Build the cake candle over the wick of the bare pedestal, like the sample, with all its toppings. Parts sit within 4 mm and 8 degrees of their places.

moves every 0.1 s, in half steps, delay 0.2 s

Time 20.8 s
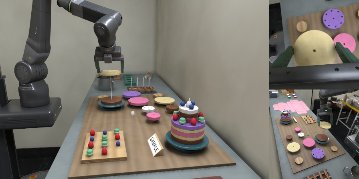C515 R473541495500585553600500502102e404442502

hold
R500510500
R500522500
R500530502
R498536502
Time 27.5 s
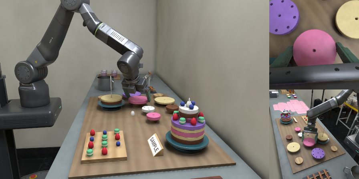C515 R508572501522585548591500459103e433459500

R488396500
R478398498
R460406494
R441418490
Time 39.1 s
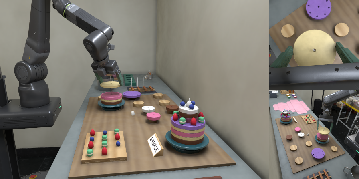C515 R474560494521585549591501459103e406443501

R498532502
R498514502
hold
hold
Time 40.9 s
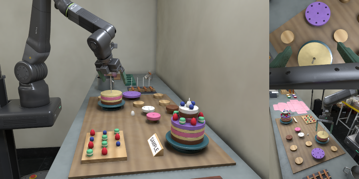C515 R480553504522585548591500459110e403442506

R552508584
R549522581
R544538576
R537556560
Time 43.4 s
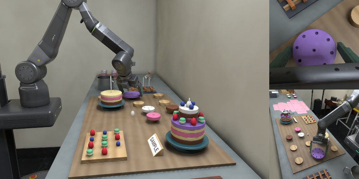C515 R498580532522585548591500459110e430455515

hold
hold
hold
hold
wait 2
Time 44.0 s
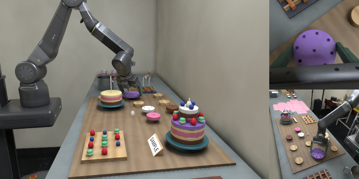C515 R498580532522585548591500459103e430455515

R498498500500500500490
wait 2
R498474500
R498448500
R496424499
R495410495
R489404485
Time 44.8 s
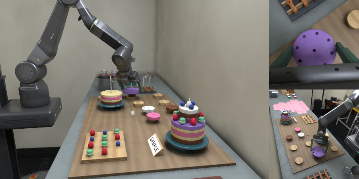C515 R498567532522585548591500459103e423451515

R483408474
R473418460
R466428446
R458442436
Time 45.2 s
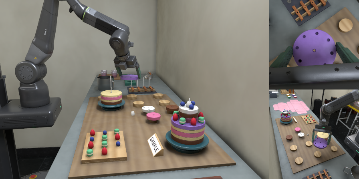C515 R494548525522585548591500459103e409443513

R453456429
R450466425
R448474422
R448484422
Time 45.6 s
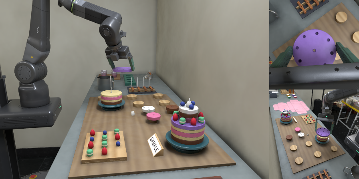C515 R485540511522585548591500459103e398440509

R451496427
R466512448
R481524472
R492518490
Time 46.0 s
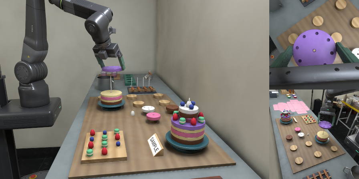C515 R475539496522585549591500459103e393439506

hold
hold
hold
R500500500
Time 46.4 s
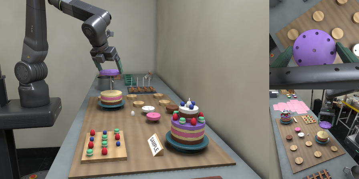C515 R474541494522585548591500459103e394439505

hold
R500504502
R500516502
R500526502
R500532500
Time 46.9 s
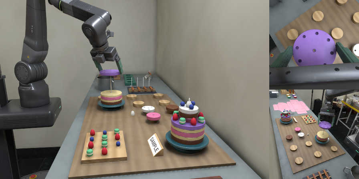C515 R474542494522585548591500459103e395439505

R498542500
R498554502
R498560502
R498560502
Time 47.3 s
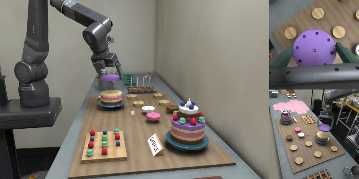C515 R474551494522585548591500459103e401441502

R498550500
R498536500
R498520502
R498506502
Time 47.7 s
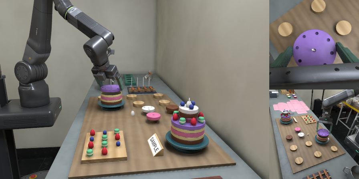C515 R474563494521585548591500459103e409445499

hold
hold
R498502502500500500510
hold
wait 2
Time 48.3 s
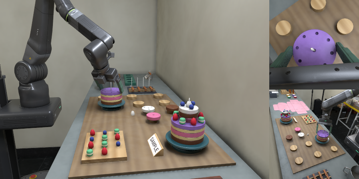C515 R474565494522585548591500459103e409445499

hold
hold
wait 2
R496474491
R494450478
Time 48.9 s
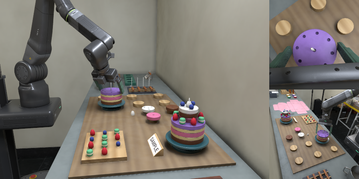C515 R474565494522585548591500459110e409445499

R506438460
R528444444
R552470435
R568498434
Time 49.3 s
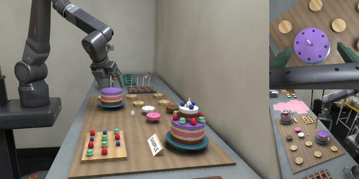C515 R477553486522585548591500459110e405443498

R578516438
R579524442
R579528444
R579528444
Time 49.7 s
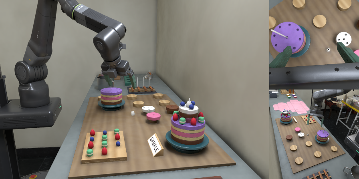C515 R493556471521585549591501459110e419452489

R577530444
R577532444
R574534448
R567536452
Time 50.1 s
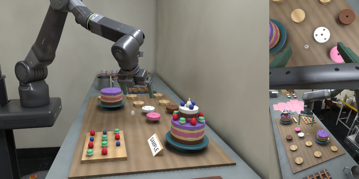C515 R511563458521585549591501460110e434466480

R548536465
R529534479
R511518494
R502504500
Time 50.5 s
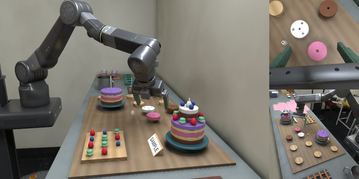C515 R522571450521585549591501459110e444479473

hold
hold
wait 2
R497496504
hold
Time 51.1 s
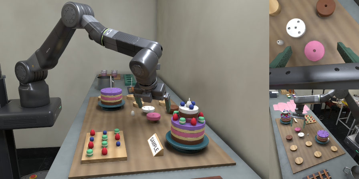C515 R523572450522585549591500459110e444479473

hold
hold
R498516502500500500461
R498534502
R498538502
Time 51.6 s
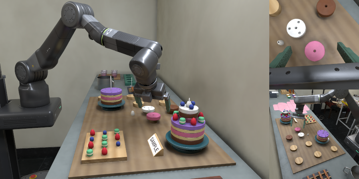C515 R523574450521585549591500459110e444480473

R498528502
R498514502
hold
hold
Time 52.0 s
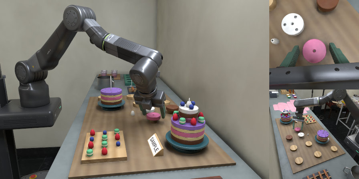C515 R523580450521585549591500459071e446483472

hold
hold
R498498502500500500479
hold
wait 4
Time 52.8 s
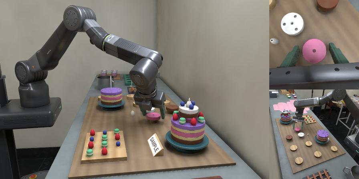C515 R523580450521585549591500459057e446483472

hold
R498498502498500500491
hold
hold
R498468502
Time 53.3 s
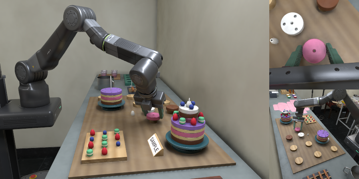C515 R523580450522585548591500459056e446482472

R493438505
R478418518
R462412535
R447416551
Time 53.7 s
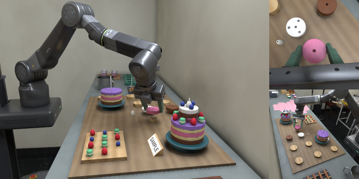C515 R520567453522585548591500459056e442476475

R435430558
R428444563
R425452569
R425454571
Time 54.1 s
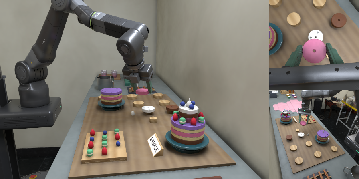C515 R508554464522585548591499459056e428459485

R423454568
R423454568
R423456570
R423464570
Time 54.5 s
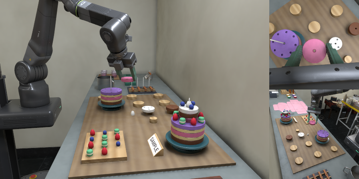C515 R491544479522585548591499459056e411446496

R425474567
R443496550
R465516532
R485518515
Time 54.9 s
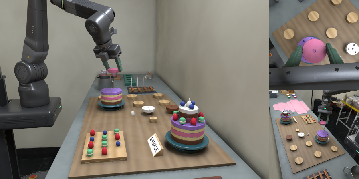C515 R476539493522585548591499459056e395439505

hold
hold
hold
hold
hold
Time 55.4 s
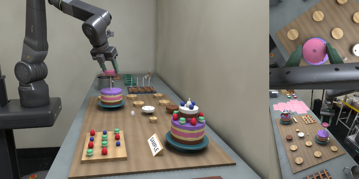C515 R474541494521585548591500459056e394439505

R500500500
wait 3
R498510502
R498520502
R498526502
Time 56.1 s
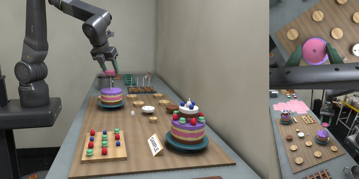C515 R474543494521585548591500459056e395439505

R498530502
R498542502
R500550502
R500550500
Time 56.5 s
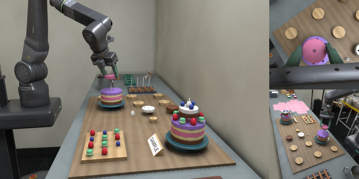C515 R474550495522585548591500459056e399441503

R498546500
R498536502
R498524502
R498512502
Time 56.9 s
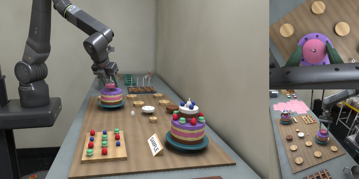C515 R474561495521585548591500459056e406443501

hold
hold
R498500502500500500515
hold
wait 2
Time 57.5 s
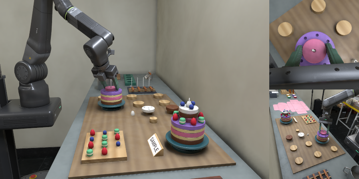C515 R474562495522585548591500459062e407444500

hold
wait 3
R500472500
R500442500
R500418500
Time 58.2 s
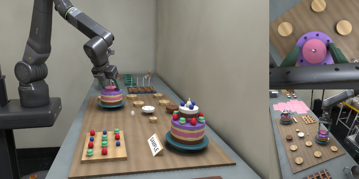C515 R475560494521585548591500459071e405443501

R508406500
R534416493
R560438486
R581480482
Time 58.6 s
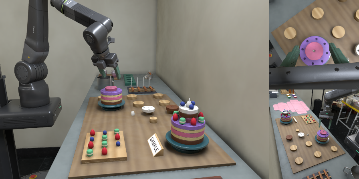C515 R476543494522585548591500459071e397440504

R590518477
R590542477
R588550479
R586552479500500498500
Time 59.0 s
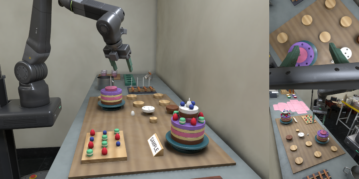C515 R494541489521585548591500459071e413446499

R586552479
R586550479
R584550478
R584550478
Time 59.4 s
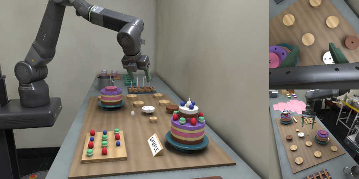C515 R514553484521585549592501460071e431459494

R584550478
R584550478
R579546481
R564536486
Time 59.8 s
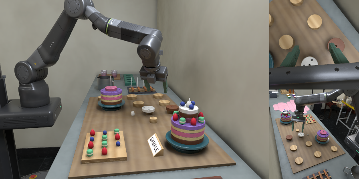C515 R536565478521585549592501460071e448475489

R545526491
R521512496
hold
R498496502
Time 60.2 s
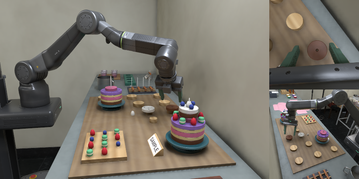C515 R546572476521585549592500460071e456487487

hold
R498502502
R498516502
R498532502
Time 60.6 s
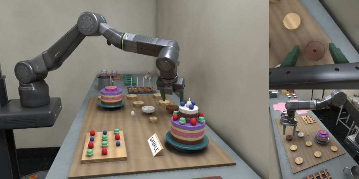C515 R546572476521585548591500459071e456487487

R498534502
R498528502
R498514502
hold
